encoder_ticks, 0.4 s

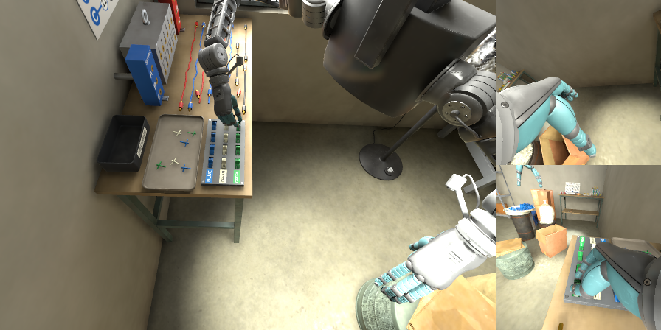R joints 67 82 -86 125 112 -39 -7, 385 -199 40, -31 38 -87, 75 66 2, 6, tips 15 32 124, 16 62 126, 7 43 73, -10 40 66. L joints -11 70 33 133 69 -87 30, 424 394 187, 0 0 -100, -100 0 0, 96, tips 15 12 123, 21 -106 124, 4 -106 125, -13 -107 122. Torso joints 260. Camera 731 234 700, -35 -36 -87, -78 62 5
2814,2986,1072,3467,3322,1599,1964,6,15,32,124,16,62,126,7,43,73,-10,40,66,1921,2846,2423,3556,2833,1060,2389,96,15,12,123,21,-106,124,4,-106,125,-13,-107,122,260

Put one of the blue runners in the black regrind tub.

2906,2933,1065,3401,3259,1539,2002,6,15,31,124,16,63,126,7,43,74,-10,40,66,1919,2844,2422,3556,2830,1062,2388,96,15,12,123,21,-106,124,4,-106,125,-13,-107,122,261
